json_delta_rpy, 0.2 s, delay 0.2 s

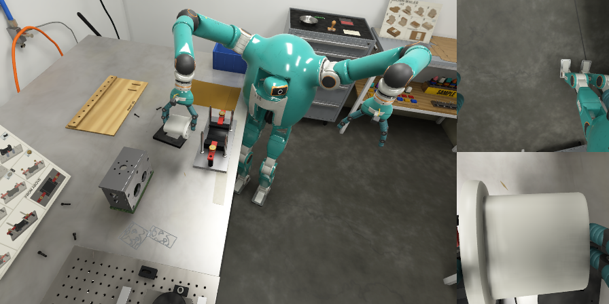R 597 -197 1094, 27 3 -96, 23 -97 4, 97, tips 0 -59 146, 12 55 147, -12 54 147. L 353 436 1193, 0 0 -100, 0 -100 0, 126, tips 0 75 145, 12 -74 147, -12 -74 147. Base. Camera 1191 312 1804, -60 -28 -75, -50 86 8

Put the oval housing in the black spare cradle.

{"right": {"position": {"x": -42.8, "y": 14.5, "z": -6.0}, "rotation": {"roll": -0.8, "pitch": -0.3, "yaw": 1.7}, "grip": 0.65}}
